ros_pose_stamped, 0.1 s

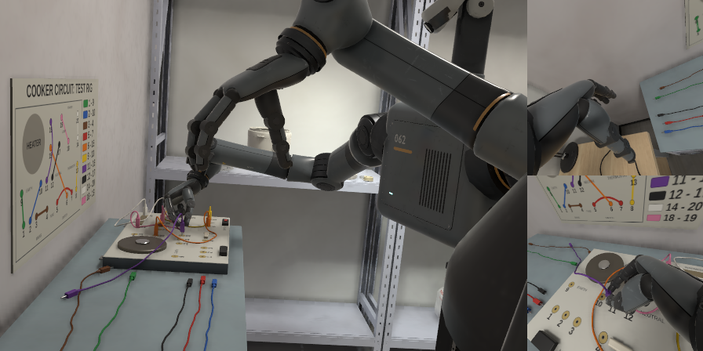R 440 -571 77, 0 67 -74, 97 -19 -17, 0, tips 18 35 124, 24 56 125, 6 45 63, -14 43 57. L 547 183 372, 0 0 -100, -100 0 0, 96, tips 17 13 122, 29 -106 123, 6 -107 125, -18 -107 121. Base. Camera 769 811 468, -37 -91 -17, -93 36 8
right_pose: {position: {x: 0.4405, y: -0.5713, z: 0.0773}, orientation: {x: -0.738, y: -0.570, z: -0.220, w: 0.286}}
right_gripper: {position: 0.0000}
right_thumb: {thumb_x: 0.0182, thumb_y: 0.0351, thumb_z: 0.1238}
right_index: {index_x: 0.0243, index_y: 0.0564, index_z: 0.1254}
right_middle: {middle_x: 0.0056, middle_y: 0.0451, middle_z: 0.0628}
right_ring: {ring_x: -0.0135, ring_y: 0.0428, ring_z: 0.0566}
left_pose: {position: {x: 0.5472, y: 0.1834, z: 0.3721}, orientation: {x: 0.707, y: -0.707, z: 0.000, w: 0.000}}
left_gripper: {position: 0.0960}
left_thumb: {thumb_x: 0.0169, thumb_y: 0.0127, thumb_z: 0.1219}
left_index: {index_x: 0.0291, index_y: -0.1060, index_z: 0.1235}
left_middle: {middle_x: 0.0056, middle_y: -0.1069, middle_z: 0.1246}
left_ring: {ring_x: -0.0180, ring_y: -0.1070, ring_z: 0.1210}
base: {forward: 0.0000, left: 0.0000, turn_left: 0.000}

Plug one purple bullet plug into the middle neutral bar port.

right_pose: {position: {x: 0.4403, y: -0.5712, z: 0.0774}, orientation: {x: -0.738, y: -0.570, z: -0.220, w: 0.286}}
right_thumb: {thumb_x: 0.0210, thumb_y: 0.0473, thumb_z: 0.1199}
right_index: {index_x: 0.0233, index_y: 0.0437, index_z: 0.1209}
right_middle: {middle_x: 0.0056, middle_y: 0.0451, middle_z: 0.0627}
left_pose: {position: {x: 0.5470, y: 0.1837, z: 0.3722}, orientation: {x: 0.707, y: -0.707, z: 0.000, w: 0.000}}
